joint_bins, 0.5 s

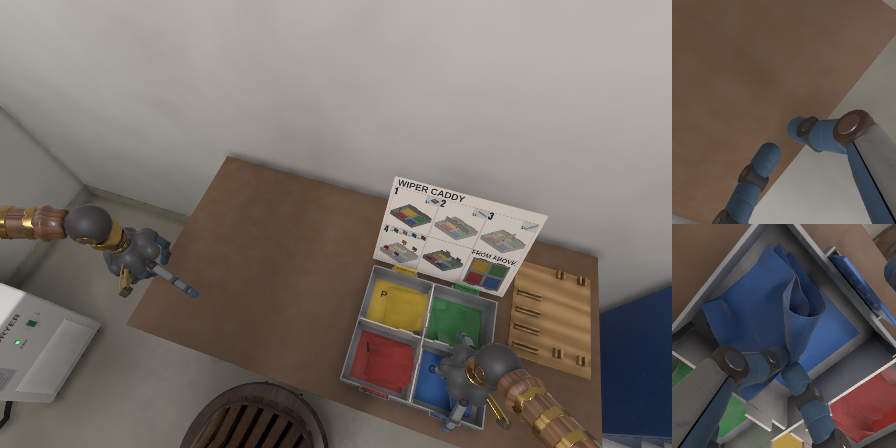R joints 84 85 -134 110 65 -51 -53, 434 -523 92, 1 0 -100, 0 100 0, 0, tips 0 -9 179, 116 0 177, 0 10 179, -116 0 177. L joints 75 79 -126 129 53 -67 49, 455 321 167, 8 -2 -100, -96 27 -9, 16, tips 0 18 179, 146 0 158, 0 -18 179, -146 0 157. Torso joints 590. Base. Camera 257 -259 1090, 45 15 -88, 31 -95 0

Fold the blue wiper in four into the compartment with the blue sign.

123 122 129 137 117 120 146 0 128 128 128 128 128 128 128 128 128 128 128 128 128 128 128 128 128 128 128 21 128 128 128 128 128 128 128 128 128 128 128 128 128 128 128 128
